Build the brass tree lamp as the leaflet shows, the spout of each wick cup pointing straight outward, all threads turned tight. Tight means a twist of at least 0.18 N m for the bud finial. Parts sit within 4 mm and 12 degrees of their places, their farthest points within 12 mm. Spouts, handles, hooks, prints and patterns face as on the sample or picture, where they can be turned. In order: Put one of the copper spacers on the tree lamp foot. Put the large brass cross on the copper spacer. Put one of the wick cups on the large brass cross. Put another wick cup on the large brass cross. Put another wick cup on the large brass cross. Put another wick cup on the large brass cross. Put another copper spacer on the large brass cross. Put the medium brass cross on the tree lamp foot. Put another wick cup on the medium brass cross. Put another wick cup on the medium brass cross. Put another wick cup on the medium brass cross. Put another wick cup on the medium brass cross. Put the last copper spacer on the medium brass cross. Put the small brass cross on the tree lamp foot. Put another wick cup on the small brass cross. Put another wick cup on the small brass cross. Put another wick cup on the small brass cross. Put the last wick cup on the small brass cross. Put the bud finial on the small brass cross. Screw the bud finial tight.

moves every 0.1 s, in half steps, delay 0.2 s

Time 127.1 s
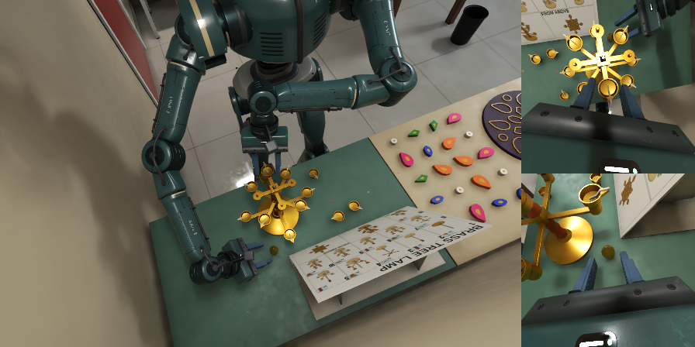C563 R483716293564570532544501410043e424648340 L486668338498593463400499504044e562627369

L512508553501506498506
L514522545
L520536541502504501500
L533554545502506501500
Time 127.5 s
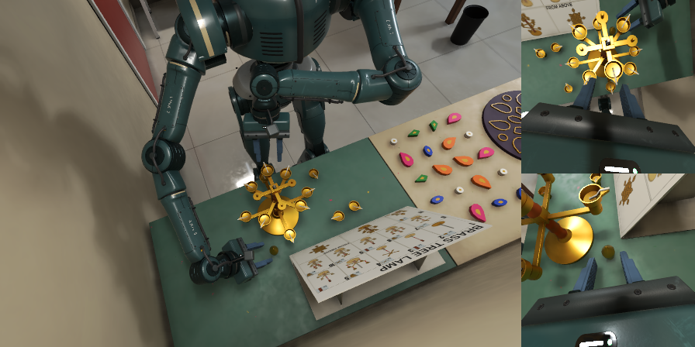C563 R483716293564570532544501410043e424648340 L489668347498593463400500506050e565628369

L550570546500508500500
L563578545500510500500
L569580538500510500500
L575580534500510500500
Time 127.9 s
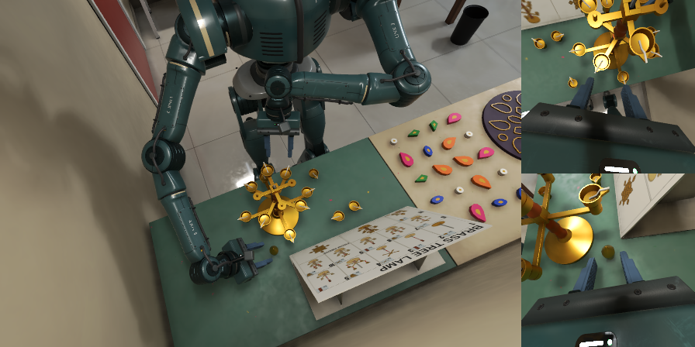C563 R483716293564570532544501410043e424648340 L498681356495593463401500512050e576635373

L578582531500510500500
L577580528500510500500
L572578524500510500500
L563574519503508499500
